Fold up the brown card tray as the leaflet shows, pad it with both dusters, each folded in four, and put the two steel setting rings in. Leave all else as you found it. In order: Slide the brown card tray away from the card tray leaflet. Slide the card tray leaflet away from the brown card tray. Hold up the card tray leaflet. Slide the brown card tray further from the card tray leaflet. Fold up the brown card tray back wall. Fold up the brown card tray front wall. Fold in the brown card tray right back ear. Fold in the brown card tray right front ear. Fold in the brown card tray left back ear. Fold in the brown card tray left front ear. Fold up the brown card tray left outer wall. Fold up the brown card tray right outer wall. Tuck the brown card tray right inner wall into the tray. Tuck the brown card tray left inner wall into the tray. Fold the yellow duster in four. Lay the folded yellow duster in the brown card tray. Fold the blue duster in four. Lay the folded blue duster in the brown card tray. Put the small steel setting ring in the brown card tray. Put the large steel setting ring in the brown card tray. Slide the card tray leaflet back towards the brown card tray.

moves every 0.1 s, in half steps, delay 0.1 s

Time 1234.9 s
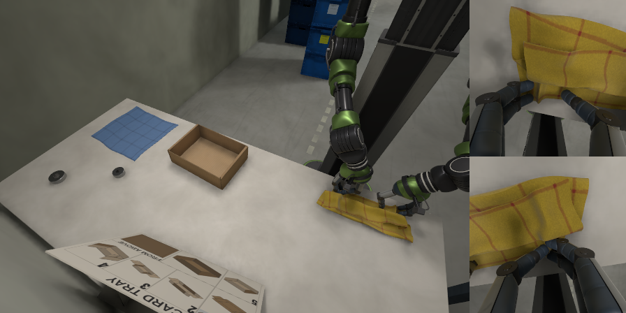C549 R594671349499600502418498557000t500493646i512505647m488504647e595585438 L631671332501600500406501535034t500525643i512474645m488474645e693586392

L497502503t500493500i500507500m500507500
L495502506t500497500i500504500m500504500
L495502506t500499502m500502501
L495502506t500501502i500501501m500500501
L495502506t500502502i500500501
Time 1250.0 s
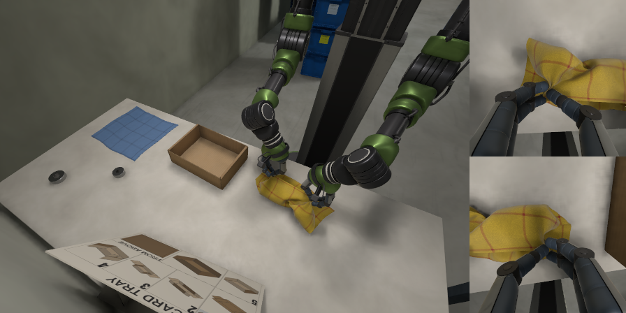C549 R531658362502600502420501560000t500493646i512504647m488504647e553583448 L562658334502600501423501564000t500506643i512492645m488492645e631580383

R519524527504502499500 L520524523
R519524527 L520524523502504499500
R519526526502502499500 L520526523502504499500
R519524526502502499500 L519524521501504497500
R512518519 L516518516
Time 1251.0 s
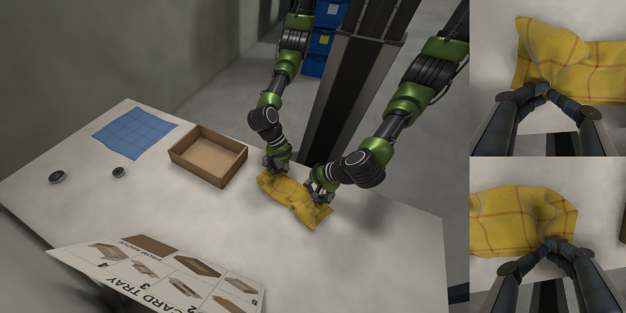C549 R536665369503600504421500562000t500493646i512504647m488503647e555584453 L566665340504600503426501567000t500507643i512492645m488492645e633581386

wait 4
R502504506 L505504503
R505508509 L508508504
R508512512 L510512505499500503500
R509514514499500503500 L513514507
R509516514 L514516506
R506514513t500514493i500490495m500490495 L512514505498500501500i500506498
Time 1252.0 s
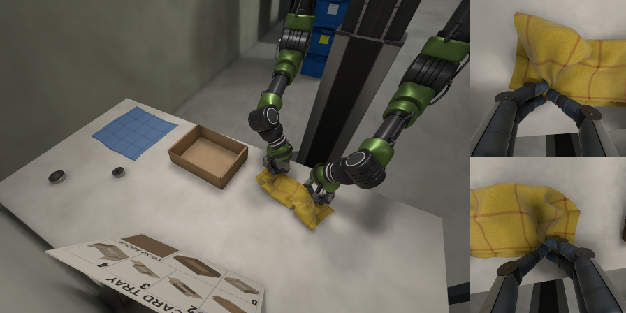C549 R537667370503600503421500562000t500493646i512504647m488503647e556584454 L567667341503600503426500567000t500507643i512492645m488492645e635581387

R501510510t500509496i500495497m500495497 L511508501t500496499i500502499m500503499
R497506509t500503498i500499499m500500499 L511504496t500503501i500497501m500497501
R493502511t500490500i500511500m500513500 L511502494t500512502i500489501m500490501
R493500511t500497500i500504500m500505500 L511500494t500508502i500493502m500493501
R494498508t500489500i500512500m500512500 L510500497t500514501i500489501m500489501
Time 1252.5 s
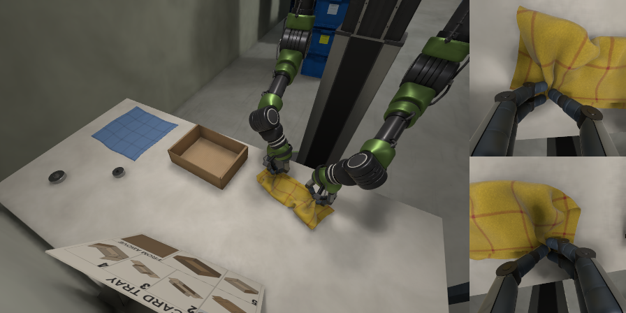C549 R536669372502600503421500562003t500489645i512509647m488509646e556585455 L569669341503600502426500567010t500514645i512487646m488487646e635582387

R496500508t500496500i500504500m500504500 L510498497t500506500i500496500m500495500
R496500508498500501500t500489500i500511500m500511500 L509498495t500508500i500492500m500492500
R496500508t500497500i500503500m500504500 L507498496t500502500i500496500m500496500
R495498506t500490500i500510500m500510500 L507500496t500506500i500492500m500493500
R495498506t500497500i500504500m500504500 L505500496t500503500i500496500m500496500
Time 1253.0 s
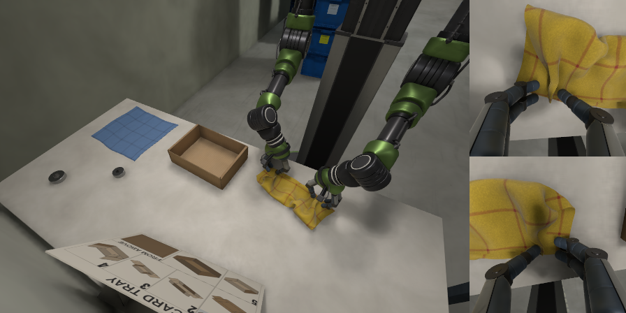C549 R535669373502600502421500562023t500479646i512519647m488519647e556585456 L571669339503600502426501567030t500524646i512478647m488478647e636582387

R494498506t500491500i500510500m500509500 L505498496t500506500i500494500m500494500
R494500506t500497500i500503500m500503500 L505498496t500503500
R495500506t500492500i500508500m500508500 L505498496t500506500i500494500m500494500
R497498505t500497500i500503500m500503500 L505498496t500503500i500496500m500496500
R497494503t500495500i500505500m500505500 L505494496499498503500t500504500i500496500m500496500
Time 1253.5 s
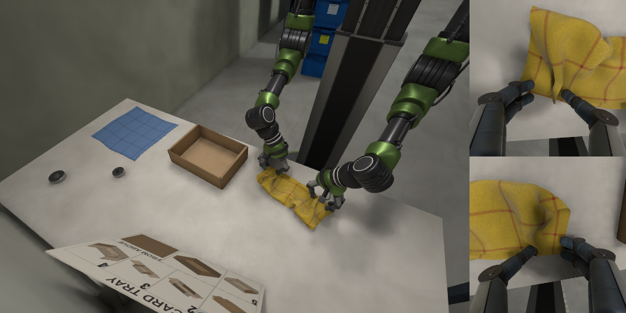C549 R534669374502600502421500562043t500470646i512529647m488529647e556585457 L572669338503600502426501567045t500532646i512470647m488470647e636582386

R495490504499498503500 L505490494497496503500t500502500m500498500
R494482502497496503500m500503500 L505482494497494503500
R492474501497496503500t500498500i500502500m500502500 L504474492497494503500t500501500i500499500m500499500
R491464497495496504500 L502464493497494503500t500501500i500499500
R489456493i500502500m500502500 L499456492495494504500i500499500m500498500
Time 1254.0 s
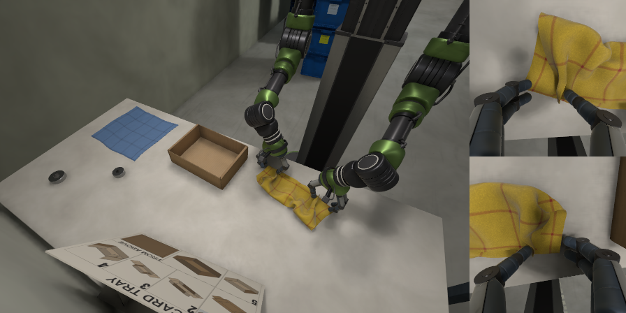C549 R532666374501600501420500560050t500466646i512533647m488533647e557585458 L573665337501600501424500565050t500534646i512467647m488467647e638583389

R489448493497496503500t500499500 L499448492t500501500i500499500
R487444492497496503500m500501500 L499444490497496503500m500499500
R487438492497496503500 L496438489497494503500
R486436490497496503500t500499500i500501500m500501500 L496436489497494503500t500501500i500499500m500499500
R486432488497496503500 L497432490495494504500
